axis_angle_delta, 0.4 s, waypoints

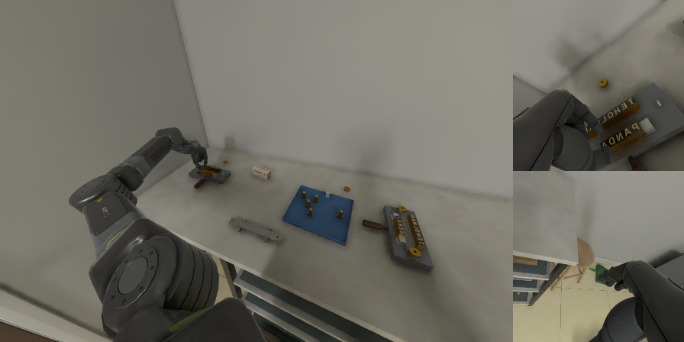R 319 -387 242, 0 0 -100, 100 0 0, 96, tips 15 -12 123, 21 106 124, 4 106 125, -13 107 122, -28 104 102. L 236 807 69, 1 0 -100, -83 -56 -1, 8, tips 15 -30 124, 15 -64 126, 6 -43 73, -10 -40 65, -22 -39 59. Base. Head 56 32. Camera 81 75 504, 44 70 -57, 82 -57 -7

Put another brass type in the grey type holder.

right position: 0.0 0.0 0.0
left position: 7.9 -13.9 0.5; rotation: 0.00 0.03 -1.00 21.7; gripper: 0.9; thumb: 0.0 0.0 0.0; index: 0.0 0.0 0.0; middle: 0.0 -0.1 0.1; ring: 0.0 0.0 0.1; little: 0.1 0.1 -0.1
base: 0.0 0.0 0.0
